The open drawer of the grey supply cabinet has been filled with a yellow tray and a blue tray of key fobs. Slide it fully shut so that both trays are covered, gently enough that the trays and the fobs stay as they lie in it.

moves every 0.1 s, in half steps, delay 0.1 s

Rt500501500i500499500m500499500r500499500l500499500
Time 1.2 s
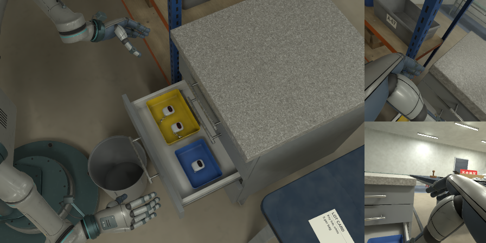C565 R471766316551558563581443487093t515490622i521603619m504605623r487605619l472601598e400679313 L470745432579553470483472406093t515510622i521397619m504395623r487394619l472398598e364718480

R497510507497498496500t500512500i500489503m500488500r500488500l500492504
R491524518494498493500
R487542532489496490500t500511500i500492502m500489500r500490499
R481556544485494486500t500511500i500491502m500489500r500490499l501495502
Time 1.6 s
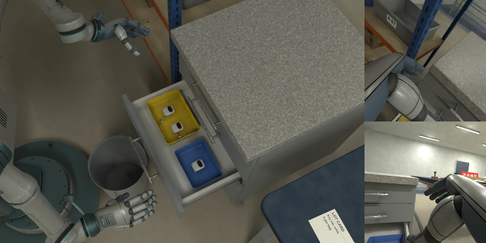C565 R470770319553559561579440489079t515501622i521594622m504595623r488594620l472595602e402680313 L470745432579553470483472406093t515510622i521397619m504395623r487394619l472398598e364718480

R477570553481492484500t500511500i500481501m500488500r500488500l501494502
R477574558481492484500t500509500i500483501m500488500r500487500l500494502
R476576560483494485500t500507500i500490500m500488500r500487500l500495502
R475576561483494485500t500505500i500498500m500495500r500495500l500496502e560572518
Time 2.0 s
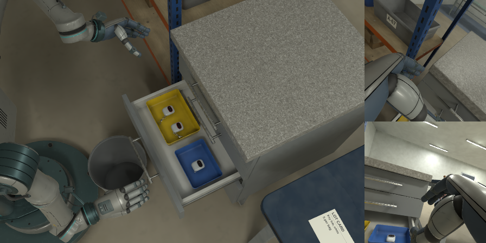C565 R466785330557560556572430502052t515512622i521576623m504581623r488581619l472588604e414690312 L470745432579553470483472406093t515510622i521397619m504395623r487394619l472398598e364718480

R477576562482494487500t500505500i500498500m500495500r500495500l500495502
R477574562481496489500t500506500m500497500l500491502
R477574562481496489500t500502499i500495499m500496499r500498500l500491502
R479574563482496491500t502517495i499487498m500493498
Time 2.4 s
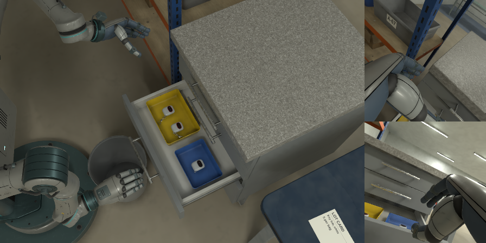C565 R461801343561562549565425513041t515518622i521574623m504574623r488574619l472580607e425706316 L470745432579553470483472406093t515510622i521397619m504395623r487394619l472398598e364718480

R481576564482498491500t500502500i500501500m500499500
R480574566484498492500t501511498i500496500m500497500
R481570564483500494500t499494502i500507501m500503501
R482568560484500497500i500504500
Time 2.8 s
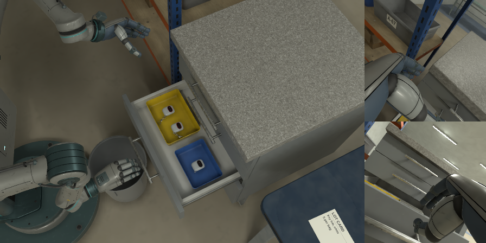C565 R457818357565564542560423524027t516528621i521569623m504571622r488574619l472576608e431723326 L470745432579553470483472406093t515510622i521397619m504395623r487394619l472398598e364718480

R485558550486500498500e501552525
R489542537490502498500e506544496
R492526525494502499500m500501500e508528484
R498510510497500501500e503508493
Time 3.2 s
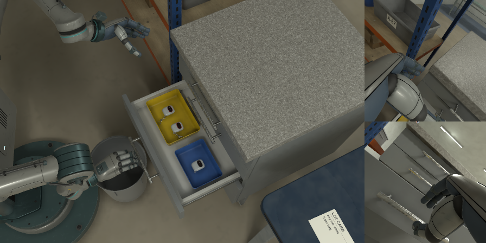C565 R454829367567566535559425530036t515522622i521573623m504573623r488574619l472576608e431735331 L470745432579553470483472406093t515510622i521397619m504395623r487394619l472398598e364718480

Re502496496
hold
Rt500501500m500499500r500499500l500498500
R511508505t500505500i500496500m500495500r500495500l500495500
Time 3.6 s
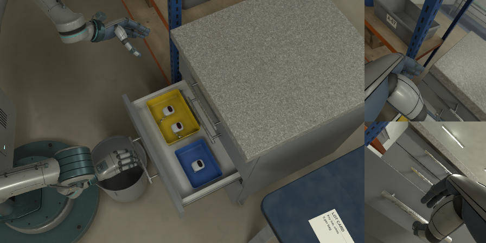C565 R454830367566566534559425531037t515521622i521574623m504574623r488574619l472576608e432737329 L470745432579553470483472406093t515510622i521397619m504395623r487394619l472398598e364718480

R528524511l500494500
R538534514t500505500m500495500r500495500l500493500
R535532514t500504500i500497500m500495500r500495500l500493500
R527524513t500504500i500497500m500495500r500495500l500494500
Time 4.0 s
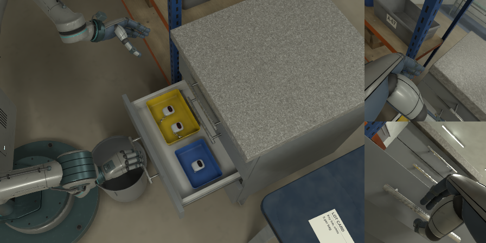C565 R460835370567566534559425531027t515527622i521570623m504568623r488569619l472568608e432740328 L470745432579553470483472406093t515510622i521397619m504395623r487394619l472398598e364718480

R520518509t500504500i500497500m500495500r500495500l501495500
R513512506t500504500i500497500m500495500r500495500l501496500
R506506505t500504500i500497500m500495500r500495500l500496500
R504502502t500504500i500496500m500495500r500495500l500496500
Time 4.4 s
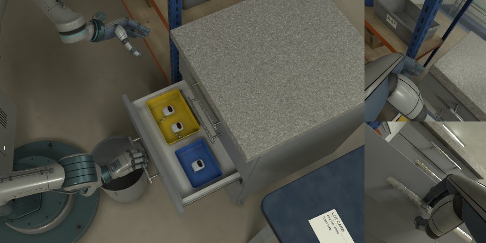C565 R464839372567566534559425531018t515531622i521566623m504562623r488562619l473562608e432744327 L470745432579553470483472406093t515510622i521397619m504395623r487394619l472398598e364718480

R502502501t500505500i500496500m500495500r500495500l500496500
Rt500504500i500496500m500495500r500495500l500496500
Rt500504500i500496499m500495500r500495500l500501500
Rt500504500i500496499m500495500r500495500
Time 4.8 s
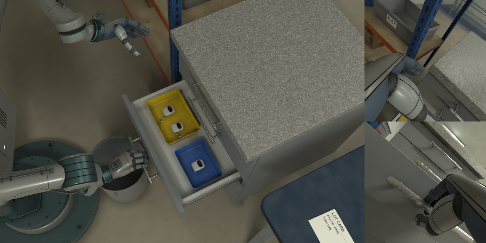C565 R464839372567566534559425531007t515536622i521561623m504556623r488556619l472559608e432745327 L470745432579553470483472406093t515510622i521397619m504395623r487394619l472398598e364718480

Rt500505500
Rt500505500i500501500
Rt500505500r500500499
R500496500
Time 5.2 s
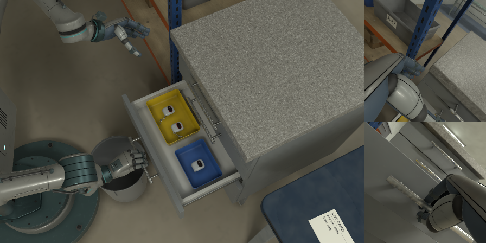C565 R464839372567566534559425531000t515542622i521559622m504551623r487553620l472560608e432745327 L470745432579553470483472406093t515510622i521397619m504395623r487394619l472398598e364718480

R500490500
R504486502t499500500i500504501r500501500l500498500
R509488504t501512494i500498500m500496498r501500500l500497500
R518492509t504530483i500488497m501491496r501498499l500496499
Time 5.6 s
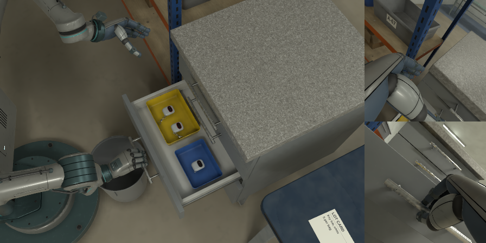C565 R464837372566567534559425531002t515540623i521562622m504551623r487554619l472559608e432743327 L470745432579553470483472406093t515510622i521397619m504395623r487394619l472398598e364718480

R529494514t508544469i499478492m501488493r501495498l501496499
R544492523t508544468i499481492m501489494l500498500
R554488530t507543469i499484493m501488494l500502500
R563488534i500483493m501489494l500501500
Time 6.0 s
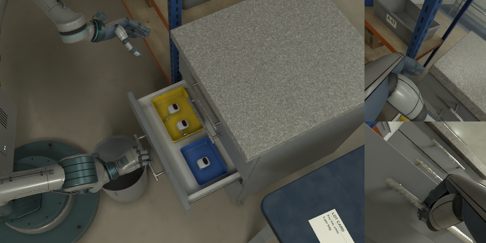C565 R471838375566567534559425531000t515545621i520553620m504547621r489550617l473556607e433743327 L470745432579553470483472406093t515510622i521397619m504395623r487394619l472398598e364718480

R567488536501500503500i499484493l500499500
R569486537t508543468i498483492m502488493
R568486539m502488494l501500500
R568486539500502500500l501498500
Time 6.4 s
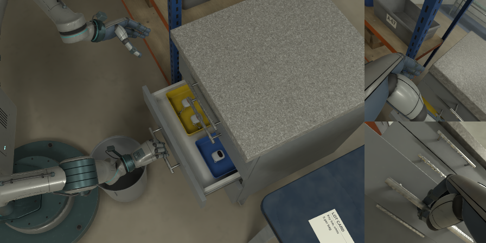C565 R485838382566567534560426531000t515546621i522553621m504546621r489550617l472556607e433745326 L470745432579553470483472406093t515510622i521397619m504395623r487394619l472398598e364718480

R568486539
R566486538m502488493l500498500
R565486540
R560486537499500502500l500498500
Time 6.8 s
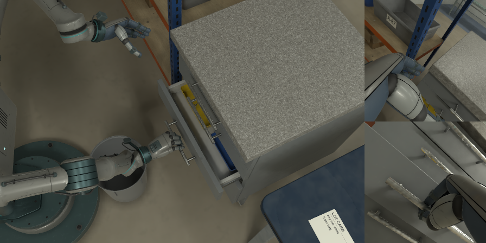C565 R500838389566568534560426531000t515546621i519553620m504546622r489550617l473556607e432749327 L470745432579553470483472406093t515510622i521397619m504395623r487394619l472398598e364718480

R551486533
R540486528i500482492
R531486524l501497499
R524484520
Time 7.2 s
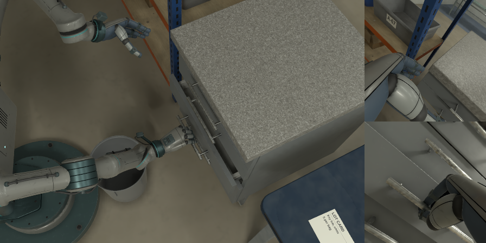C565 R510838394565568533561427532000t515546621i521553621m504546622r489550617l472556607e430755330 L470745432579553470483472406093t515510622i521397619m504395623r487394619l472398598e364718480

R518484518l502497499
R515484516l501502500
R515484516l500502500
R513484515
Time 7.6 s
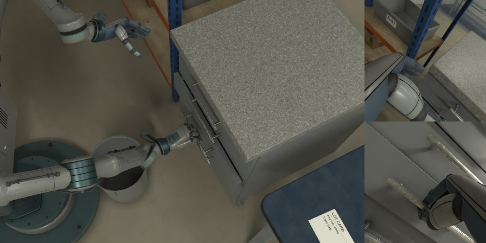C565 R514838396565569533561427532000t515546621i522553621m504546622r489550617l473556607e429759331 L470745432579553470483472406093t515510622i521397619m504395623r487394619l472398598e364718480

R512484517l500502500
R512484517i498483492
R510484516l500502500
R508484515l500502500
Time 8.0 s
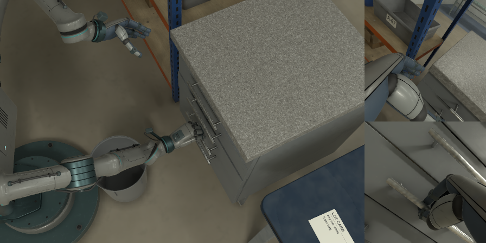C565 R518838398565569533561427532000t515546621i521554621m504547623r488550618l473559607e427762333 L470745432579553470483472406093t515510622i521397619m504395623r487394619l472398598e364718480

R507484514
R509484513l500502500
hold
Rl500502500
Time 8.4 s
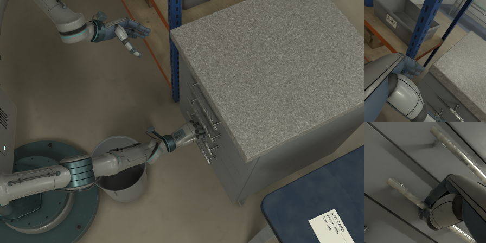C565 R519838399565569533561427532000t514546621i520554621m504546622r489549617l473561607e426765334 L470745432579553470483472406093t515510622i521397619m504395623r487394619l472398598e364718480

hold
R500498500500500500500t509540470m502489493
R499496502t504522489i500492497m501495497
R501492507t500499500i500499500m500500499r500500499l500499500
R500490509t500497500i500502500m500502500r500502500l500502500
